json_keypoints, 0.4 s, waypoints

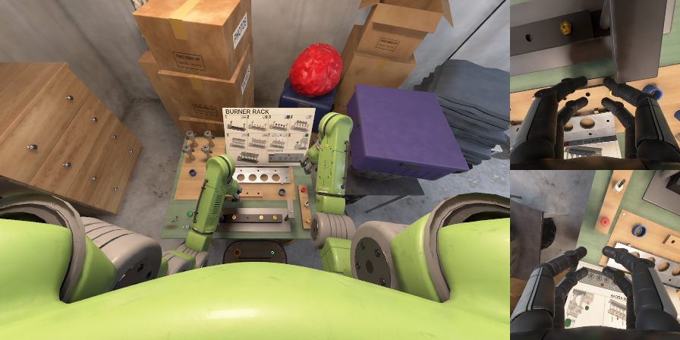R 455 -247 154, 0 0 -100, -35 94 0, 22, tips 19 -19 146, 18 19 147, -18 19 147, -18 -19 146. L 357 114 67, -3 1 -100, 21 98 1, 22, tips 19 19 146, 18 -19 146, -18 -19 147, -18 19 147. Base. Head 0 62. Camera 97 -1 805, 47 0 -88, 0 -100 0
{"right": {"points": [455.3, -246.9, 274.3, 462.1, -266.4, 154.3, 447.7, -227.4, 154.3], "thumb": [18.7, -18.8, 146.2], "index": [18.4, 18.8, 146.7], "middle": [-18.4, 19.3, 146.7], "ring": [-18.4, -19.2, 146.3]}, "left": {"points": [359.9, 112.4, 187.4, 361.0, 134.1, 67.5, 352.2, 93.3, 67.3], "thumb": [18.5, 18.8, 146.1], "index": [18.4, -18.9, 146.3], "middle": [-18.4, -18.7, 146.6], "ring": [-18.4, 18.5, 146.6]}, "base": [0.0, 0.0, 0.000], "head": [-0.002, 1.083]}

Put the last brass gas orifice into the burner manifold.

{"right": {"points": [455.2, -247.0, 274.3, 462.0, -266.6, 154.2, 447.5, -227.3, 154.3], "thumb": [18.7, -18.0, 145.9], "index": [18.4, 19.1, 146.8], "middle": [-18.4, 19.8, 146.4], "ring": [-18.4, -19.1, 146.3]}, "left": {"points": [383.7, 145.4, 178.6, 371.4, 163.1, 58.7, 394.9, 128.2, 58.5], "thumb": [18.5, 18.7, 146.0], "index": [18.4, -18.8, 146.4], "middle": [-18.4, -19.0, 146.7], "ring": [-18.4, 18.4, 146.1]}, "base": [0.0, -0.1, 0.000]}
